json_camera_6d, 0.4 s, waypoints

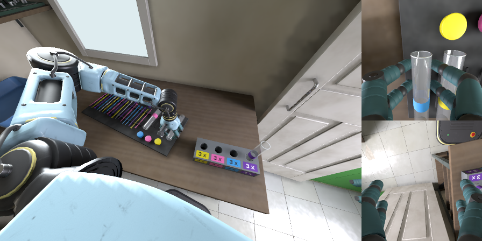R 466 181 253, 0 60 80, -90 -35 26, 112, tips 19 -66 131, 19 66 131, -19 66 131, -19 -66 131. L -46 62 610, 0 59 80, -89 -36 27, 23, tips 19 19 130, 19 -20 131, -19 -20 131, -19 19 130. Base. Head 26 53. Camera 563, 0 -59 -80
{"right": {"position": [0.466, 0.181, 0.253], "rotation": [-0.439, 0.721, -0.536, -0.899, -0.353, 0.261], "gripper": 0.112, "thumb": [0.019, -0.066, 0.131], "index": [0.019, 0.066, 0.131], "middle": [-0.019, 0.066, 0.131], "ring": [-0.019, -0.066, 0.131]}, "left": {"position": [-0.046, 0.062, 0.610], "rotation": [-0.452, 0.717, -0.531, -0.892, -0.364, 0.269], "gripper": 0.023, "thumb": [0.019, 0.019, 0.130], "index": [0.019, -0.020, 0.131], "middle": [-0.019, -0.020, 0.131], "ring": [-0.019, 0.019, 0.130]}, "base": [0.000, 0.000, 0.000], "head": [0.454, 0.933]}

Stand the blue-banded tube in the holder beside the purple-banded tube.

{"right": {"position": [0.466, 0.182, 0.253], "rotation": [-0.439, 0.722, -0.535, -0.899, -0.353, 0.261], "gripper": 0.112, "thumb": [0.019, -0.066, 0.131], "index": [0.019, 0.066, 0.131], "middle": [-0.019, 0.066, 0.131], "ring": [-0.019, -0.066, 0.131]}, "left": {"position": [-0.011, 0.035, 0.548], "rotation": [-0.347, 0.672, -0.655, -0.933, -0.178, 0.312], "gripper": 0.008, "thumb": [0.019, 0.003, 0.124], "index": [0.019, 0.005, 0.120], "middle": [-0.019, 0.004, 0.120], "ring": [-0.019, -0.003, 0.121]}, "base": [0.000, 0.000, 0.000], "head": [0.454, 0.933]}
